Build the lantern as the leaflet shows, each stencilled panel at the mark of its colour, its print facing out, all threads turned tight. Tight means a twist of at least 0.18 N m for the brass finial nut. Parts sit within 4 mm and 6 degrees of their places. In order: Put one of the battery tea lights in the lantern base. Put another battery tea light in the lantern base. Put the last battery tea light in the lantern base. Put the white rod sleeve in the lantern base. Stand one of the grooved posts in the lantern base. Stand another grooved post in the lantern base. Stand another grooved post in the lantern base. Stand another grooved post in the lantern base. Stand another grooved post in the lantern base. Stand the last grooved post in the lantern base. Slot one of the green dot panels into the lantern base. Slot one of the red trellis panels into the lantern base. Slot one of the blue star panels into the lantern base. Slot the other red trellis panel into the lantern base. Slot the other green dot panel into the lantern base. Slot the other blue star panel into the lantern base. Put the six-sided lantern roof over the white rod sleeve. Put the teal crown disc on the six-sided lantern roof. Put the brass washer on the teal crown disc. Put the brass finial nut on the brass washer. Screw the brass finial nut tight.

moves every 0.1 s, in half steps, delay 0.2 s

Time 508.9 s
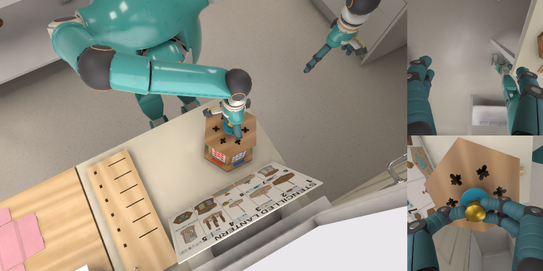C569 R515710336501600500473501596018t500480629i512515630m488515630e442632335 L590697383500600500411500454126t500575645i512426647m488426647e579654455

Rt500497500i500503500m500503500
Rt500497500i500504500m500504500
Rt500490500i500512500m500512500
Ri500512501
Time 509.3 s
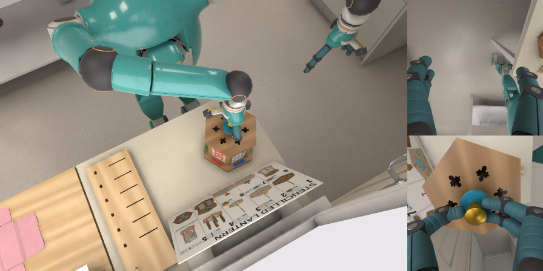C569 R515711335499600500474500597025t500477629i512518630m488519630e442633335 L590697383499600500411500454126t500575645i512426647m488426647e579654455

Rt500494501
Rm500504500
R500500500i500502500
hold
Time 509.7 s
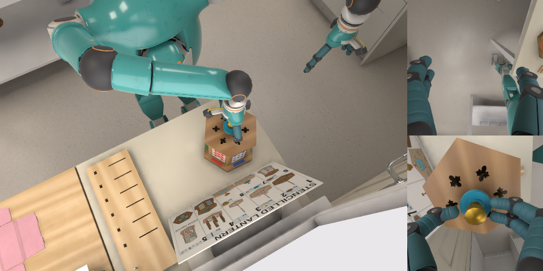C569 R515711335500600500474500597044t500468629i512529631m488529630e442633335 L590697383499600500411500454126t500575645i512426647m488426647e579654455

R500498500
R500486500
R500468500
R498444501
R494426502
